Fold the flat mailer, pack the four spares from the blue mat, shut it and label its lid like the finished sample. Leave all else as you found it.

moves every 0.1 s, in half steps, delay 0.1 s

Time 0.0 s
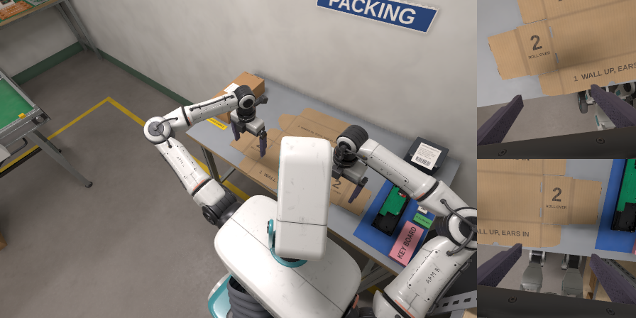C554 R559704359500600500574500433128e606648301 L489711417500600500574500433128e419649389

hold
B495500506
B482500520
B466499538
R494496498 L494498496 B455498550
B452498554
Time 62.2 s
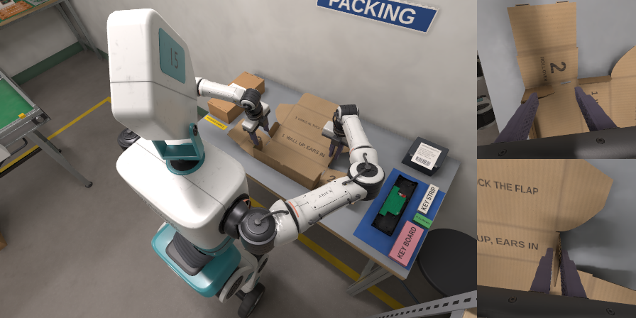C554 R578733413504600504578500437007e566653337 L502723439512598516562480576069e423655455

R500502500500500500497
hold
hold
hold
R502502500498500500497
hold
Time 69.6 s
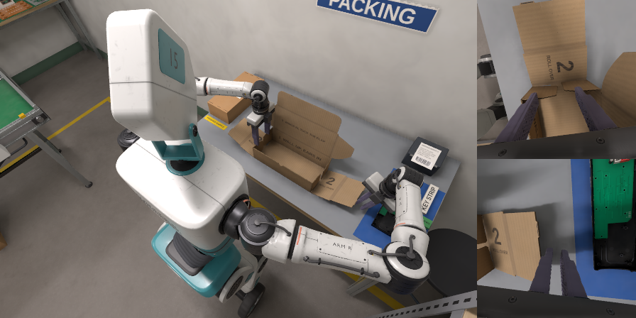C554 R591735358481597517556525421015e569652283 L502724438500600500564500577069e429657453

R469438525508498510537
R469446535512492510500 L496534498496500504500
R465454547512486508533
R462468561512482504500e507488528
R458484569512478502500
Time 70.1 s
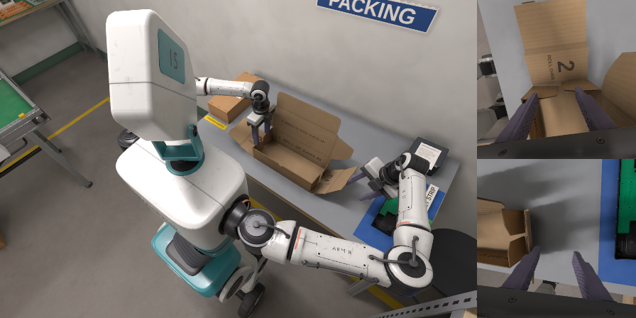C554 R582718365473593524558536427062e569650282 L502724438499600499564501576069e429657453

R460508565508480498500
R464530555504484496500
R471538545500490494500
R475534537496496492500
R479524529496498494500
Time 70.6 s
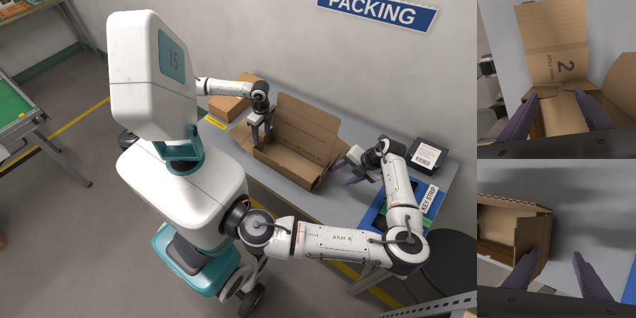C554 R571720381471592525570538439062e571650292 L502724438500600499564501576069e429657453

R481514526496500496500
R481512524
R479514523500500500491
R477514525500500500500
R475512525500500500477
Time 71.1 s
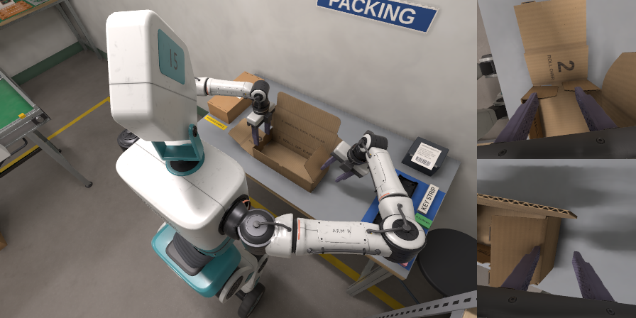C554 R566724386474594523571534439061e572650298 L502724438499600499564501576069e429657453

R477512525496500496500e501492528
R481518520490500492500
R488530516486500488500
R488536514486500484504
R490548510484500482500
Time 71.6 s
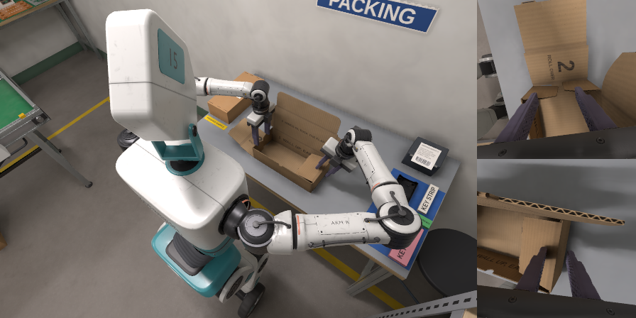C554 R560726392480596518573527437038e572648306 L502724438500600499564501577069e429657453

R492554508482500482500
R496550508484502484500
R500546504486502486500
R502538502488500490500
R504526502492500492491
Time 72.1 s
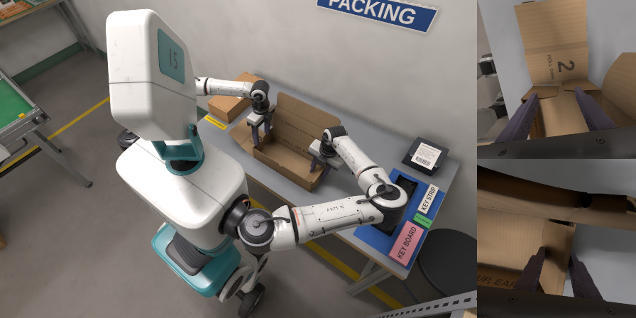C554 R557738394495600505575507435042e571650319 L502724438500600499564501577069e429657453

R506512500496500494500
R508502496496500496481
R508494498
R506492498498498500490
R508490496498498498490
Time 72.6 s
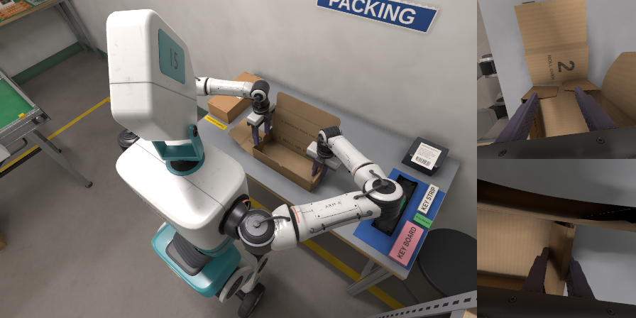C554 R559740393500600501575501434027e571650322 L502724438499600499564501577069e429657453

R508492498498500498490
R508492498498500500490
R506494498500500500491
R506498500500500500493
R504500502500500500495
